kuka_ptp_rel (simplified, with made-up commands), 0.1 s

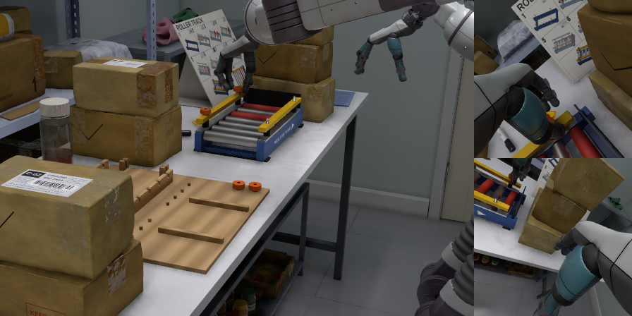R joints -19 22 52 138 44 -81 5, 303 -565 166, 0 0 -100, 94 -34 0, 119, tips 21 -14 152, 30 130 154, 6 130 155. L joints 87 -17 -92 55 37 -65 68, 718 -431 114, 0 0 -100, -96 27 0, 35, tips 24 -30 154, 33 -84 155, 9 -85 154. Torso joints 514. Base. Camera 145 1513 617, 26 -90 -34, -96 -29 3

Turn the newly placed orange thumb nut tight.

R: PTP_REL {A1 -0.02, A2 0.00, A3 0.18, A4 -0.31, A5 0.30, A6 0.18, A7 -0.24}
L: PTP_REL {A1 -0.13, A2 1.53, A3 -0.29, A4 3.44, A5 -0.70, A6 -1.45, A7 1.45}
L: GRIP(32.5)
SET_base({forward -0.1, left 0.2, turn_left 0.06})
